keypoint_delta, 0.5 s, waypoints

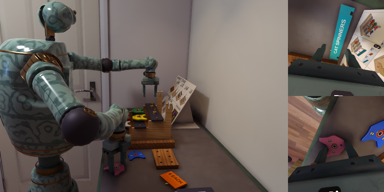R -96 483 782, 0 100 0, 62 0 78, 53. L 46 352 1438, 0 100 0, 99 0 15, 63. Base. Camera 504, 0 24 97, 100 -2 0

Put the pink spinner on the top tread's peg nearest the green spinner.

R499478500507499507494499492 L500500500 B500500500
